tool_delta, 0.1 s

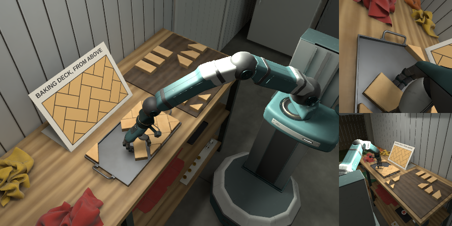R -97 1078 737, 24 97 5, -95 25 -18, 59, tips 15 9 124, 21 84 125, 4 84 125. Base. Camera 1114, 2 76 65, 100 -3 0

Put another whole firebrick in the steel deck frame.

R499491502500500500499t500500500i500499500m500499500 B500500500
